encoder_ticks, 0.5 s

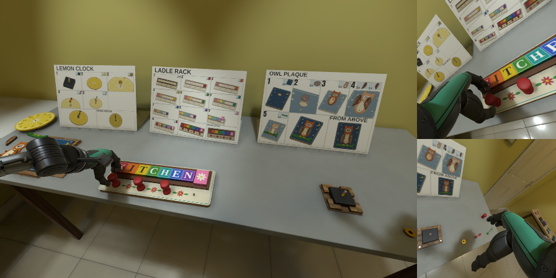R joints 115 90 -85 126 -114 101 -106, 421 -411 270, -1 0 -100, 69 -72 -1, 96, tips 15 -12 123, 21 106 124, 4 106 125, -13 107 122, -28 104 102. L joints 57 99 -70 124 49 -45 56, 433 409 57, 0 4 -100, -99 -17 -1, 40, tips 15 -19 124, 24 -74 126, 6 -74 125, -10 -40 64, -22 -39 59. Torso joints 232. Base. Head 11 32. Camera 149 18 494, 75 17 -63, 20 -98 -3
3359,3076,1077,3480,751,3193,844,96,15,-12,123,21,106,124,4,106,125,-13,107,122,-28,104,102,2693,3176,1254,3463,2605,1541,2687,40,15,-19,124,24,-74,126,6,-74,125,-10,-40,64,-22,-39,59,232,0,0,2048,2178,2407

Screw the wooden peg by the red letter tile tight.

3358,3076,1077,3480,751,3192,844,96,15,-12,123,21,106,124,4,106,125,-13,107,122,-28,104,102,2782,2966,1219,3436,2502,991,3292,27,15,-24,124,24,-66,125,6,-65,125,-10,-40,67,-21,-39,60,232,0,0,2048,2179,2406
